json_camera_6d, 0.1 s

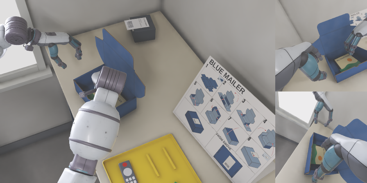R -138 24 1291, 1 63 78, -29 -74 60, 115, tips 21 -13 152, 30 122 155, 6 123 155. L -285 -135 1382, 31 68 67, -80 56 -20, 51, tips 22 -22 154, 30 -93 155, 6 -93 155. Base. Camera 1141, 0 -63 -77
{"right": {"position": [-0.138, 0.024, 1.291], "rotation": [-0.957, 0.228, -0.178, -0.289, -0.743, 0.603], "gripper": 0.115, "thumb": [0.021, -0.013, 0.152], "index": [0.030, 0.122, 0.155], "middle": [0.006, 0.123, 0.155]}, "left": {"position": [-0.285, -0.135, 1.382], "rotation": [0.512, 0.474, -0.716, -0.801, 0.564, -0.199], "gripper": 0.051, "thumb": [0.022, -0.022, 0.154], "index": [0.030, -0.093, 0.155], "middle": [0.006, -0.093, 0.155]}, "base": [0.000, 0.000, 0.000]}

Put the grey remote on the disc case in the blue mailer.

{"right": {"position": [-0.126, 0.049, 1.267], "rotation": [-0.993, 0.100, -0.065, -0.119, -0.765, 0.634], "gripper": 0.098, "thumb": [0.021, -0.003, 0.153], "index": [0.030, 0.114, 0.155], "middle": [0.006, 0.112, 0.155]}, "left": {"position": [-0.285, -0.135, 1.382], "rotation": [0.512, 0.475, -0.715, -0.801, 0.564, -0.199], "gripper": 0.051, "thumb": [0.022, -0.022, 0.154], "index": [0.030, -0.094, 0.154], "middle": [0.006, -0.094, 0.155]}, "base": [0.000, 0.000, 0.000]}
